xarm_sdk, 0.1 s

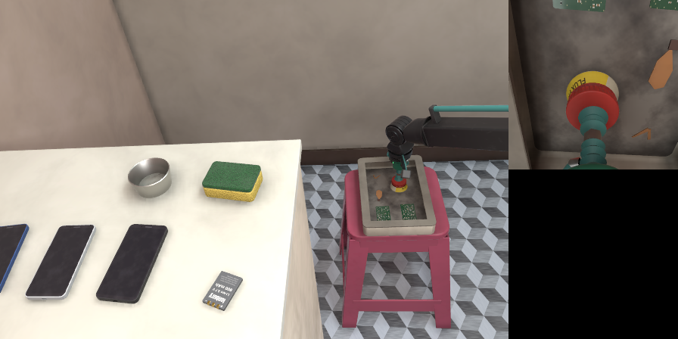R 810 442 485, 0 0 -100, 0 100 0, 0. Camera -210 936 1583, 75 -5 -66, -20 -97 -16
arm.set_servo_cartesian([810.2, 441.8, 485.1, -180.0, 0.0, -180.0])
arm.set_gripper_position(0)

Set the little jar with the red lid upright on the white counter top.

arm.set_servo_cartesian([810.1, 441.9, 479.2, -180.0, 0.0, -180.0])
